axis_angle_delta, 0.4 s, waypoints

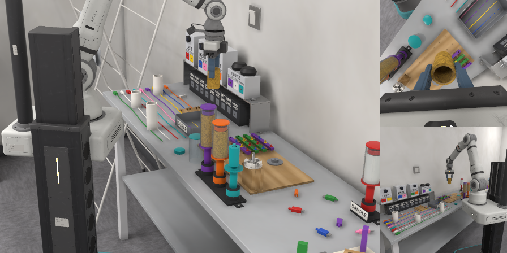R 169 -452 292, 0 0 -100, 99 -14 0, 43. Base. Camera -1940 -694 919, 92 14 -36, 15 -99 0

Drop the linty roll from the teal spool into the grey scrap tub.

position: 13.5 3.8 -5.8; rotation: 0.00 -0.01 1.00 6.1; gripper: 4.2
base: 0.0 0.0 0.0
